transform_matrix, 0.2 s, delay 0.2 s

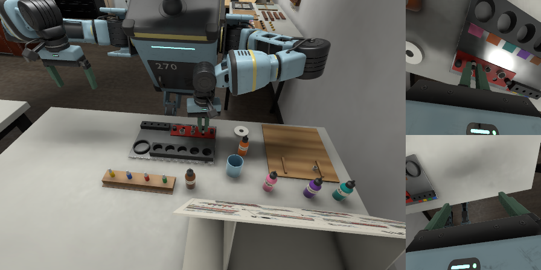R 380 -295 189, 0 0 -100, 0 -100 0, 110. L 400 143 47, 1 0 -100, 18 -98 0, 11. Base. Camera 925 183 543, -70 -5 -71, -10 100 2
right matrix: 1.000 -0.001 0.001 0.380 -0.001 -1.000 0.003 -0.295 0.001 -0.003 -1.000 0.189; gripper: 0.110
left matrix: 0.984 0.179 0.008 0.400 0.179 -0.984 0.001 0.143 0.008 0.001 -1.000 0.047; gripper: 0.011
base: 0.000 0.000 0.000

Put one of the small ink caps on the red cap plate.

right matrix: 1.000 -0.001 0.001 0.380 -0.001 -1.000 0.004 -0.295 0.001 -0.004 -1.000 0.189
left matrix: 0.984 0.179 0.009 0.399 0.179 -0.984 -0.001 0.143 0.009 0.003 -1.000 0.042; gripper: 0.001
